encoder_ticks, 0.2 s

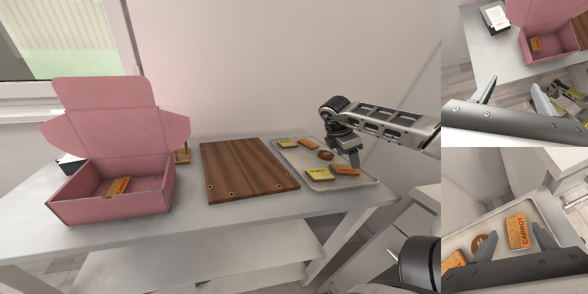R joints 126 89 -126 90 -119 107 117, 303 -634 916, -28 -47 -84, -86 52 0, 69. L joints 83 65 -37 91 -82 108 -15, 453 354 1112, 36 -35 -87, -70 -72 0, 70. Torso joints 333. Base. Head -26 32. Camera 121 -39 1228, 76 -37 -53, -44 -90 0
3485,3062,614,3072,697,3266,3383,69,2993,2788,1622,3083,1112,3274,1877,70,333,0,0,2048,1752,2412

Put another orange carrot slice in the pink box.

3478,3067,612,3070,695,3257,3383,69,2994,2788,1621,3083,1112,3275,1878,70,333,0,0,2048,1753,2412
